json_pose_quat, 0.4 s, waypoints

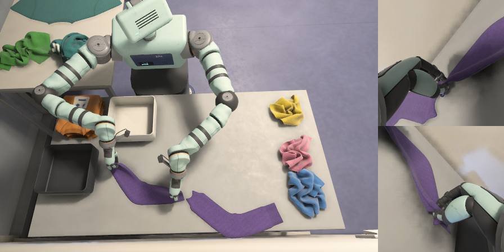R 604 -173 800, 0 0 -100, 99 -13 0, 0, tips 13 35 103, 18 47 105, 4 47 105. L 738 92 800, 4 0 -100, -99 13 -4, 1, tips 14 -36 103, 18 -49 104, 3 -50 105. Base. Camera 901 174 1797, -42 -2 -91, 3 100 -3
{"right": {"position": [0.604, -0.173, 0.800], "rotation": [0.001, 0.751, 0.660, 0.000], "gripper": 0.000, "thumb": [0.013, 0.035, 0.103], "index": [0.018, 0.047, 0.105], "middle": [0.004, 0.047, 0.105]}, "left": {"position": [0.738, 0.092, 0.800], "rotation": [0.013, -0.658, 0.753, -0.013], "gripper": 0.001, "thumb": [0.014, -0.036, 0.103], "index": [0.018, -0.049, 0.104], "middle": [0.003, -0.050, 0.105]}, "base": [0.000, 0.000, 0.000]}

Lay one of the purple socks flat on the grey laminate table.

{"right": {"position": [0.546, -0.158, 0.825], "rotation": [-0.001, 0.706, 0.709, -0.001], "thumb": [0.015, 0.046, 0.099], "index": [0.017, 0.038, 0.101], "middle": [0.003, 0.044, 0.103]}, "left": {"position": [0.630, 0.122, 0.825], "rotation": [0.012, -0.709, 0.705, -0.010], "gripper": 0.000, "thumb": [0.014, -0.046, 0.098], "index": [0.017, -0.041, 0.101], "middle": [0.004, -0.048, 0.103]}}
